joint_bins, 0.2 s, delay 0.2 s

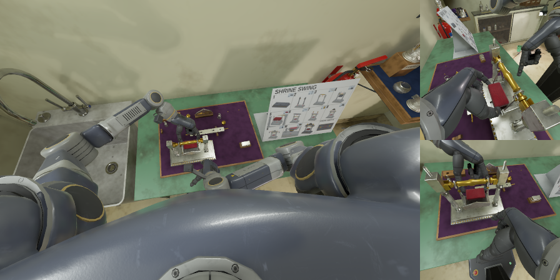R joints 43 26 -142 120 -14 -98 143, 200 28 132, -2 52 -85, 82 -48 -31, 67, tips 15 -9 124, 15 102 125, 7 44 74, -10 40 66, -22 39 60. L joints 35 55 -94 70 106 -75 -51, 361 47 128, -53 0 -85, 0 100 0, 42, tips 15 -8 124, 15 -84 125, 6 -44 64, -10 -42 57, -22 -42 52. Torso joints 735. Base. Head -9 67. Camera 90 -9 752, 38 -6 -92, -15 -99 0

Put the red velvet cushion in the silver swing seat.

128 128 128 128 128 128 128 176 128 128 128 128 128 128 128 128 128 128 128 128 128 128 128 132 127 126 133 125 131 128 70 128 128 128 128 128 128 128 128 128 128 128 128 128 128 128 128 128 128 128 128 128
